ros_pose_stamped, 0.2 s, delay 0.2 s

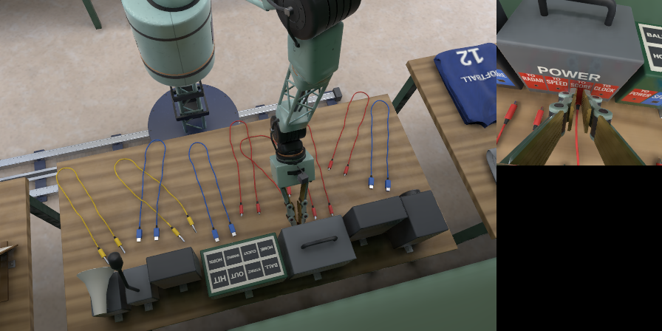R 259 -781 64, 0 -65 -76, -100 0 0, 11. Base. Camera -6 -1043 1302, 12 37 -92, 97 -25 2
pose: {position: {x: 0.2586, y: -0.7810, z: 0.0636}, orientation: {x: 0.664, y: -0.663, z: 0.244, w: 0.244}}
gripper: {position: 0.0112}
base: {forward: 0.0000, left: 0.0000, turn_left: 0.000}

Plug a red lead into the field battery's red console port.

pose: {position: {x: 0.2585, y: -0.7810, z: 0.0635}, orientation: {x: 0.665, y: -0.663, z: 0.241, w: 0.244}}
gripper: {position: 0.0255}
base: {forward: 0.0000, left: 0.0000, turn_left: 0.001}
